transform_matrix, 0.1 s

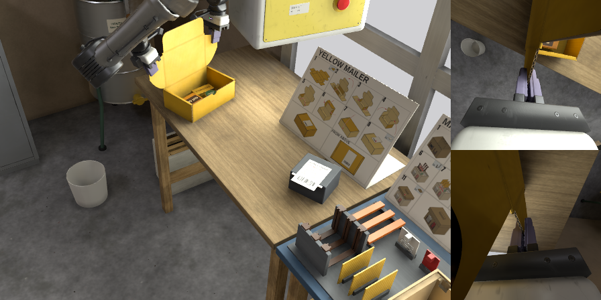R 605 3 182, -6 12 -99, 90 44 0, 2. L 464 285 181, 15 -31 -94, -89 -45 0, 2. Base. Camera -988 567 1059, 71 -27 -65, -35 -93 1
right matrix: -0.438 0.896 -0.065 0.605 0.888 0.443 0.122 0.003 0.138 -0.004 -0.990 0.182; gripper: 0.002
left matrix: 0.421 -0.895 0.149 0.464 -0.841 -0.446 -0.306 0.285 0.340 0.004 -0.940 0.181; gripper: 0.002
base: 0.000 0.000 0.000

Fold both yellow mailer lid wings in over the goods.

right matrix: -0.426 0.902 -0.063 0.604 0.894 0.431 0.122 0.003 0.138 -0.004 -0.990 0.182; gripper: 0.000
left matrix: 0.428 -0.891 0.151 0.464 -0.837 -0.454 -0.305 0.284 0.340 0.004 -0.940 0.181; gripper: 0.000
